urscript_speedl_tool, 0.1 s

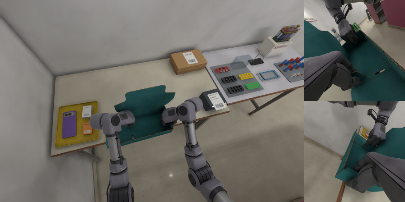R 137 779 277, 7 100 1, -99 7 -8, 7, tips 23 31 125, 21 52 122, 5 55 121, -12 58 116, -28 42 55. L -83 775 269, 5 99 12, -90 10 -41, 0, tips 15 -39 123, 21 -50 126, 5 -45 63, -12 -43 56, -28 -40 50. Base. Camera 1634, 5 88 48, 100 -5 0

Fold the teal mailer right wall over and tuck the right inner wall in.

speedl(in_tool([0.000, 0.000, 0.000, 0.00, 0.00, 0.00]), a=5) # right
rq_move(255) # right
set_thumb([0.000, 0.000, 0.000]) # right
set_index([0.000, 0.000, 0.000]) # right
set_middle([0.000, 0.000, 0.000]) # right
set_ring([0.000, 0.000, 0.000]) # right
set_little([0.000, 0.000, 0.000]) # right
speedl(in_tool([0.000, 0.000, 0.000, 0.00, 0.00, 0.00]), a=5) # left
rq_move(254) # left
set_thumb([0.000, 0.000, 0.000]) # left
set_index([0.000, 0.000, 0.000]) # left
set_middle([0.000, 0.000, 0.000]) # left
set_ring([0.000, 0.000, 0.000]) # left
set_little([0.000, 0.000, 0.000]) # left
set_base([0.000, 0.000, 0.00])
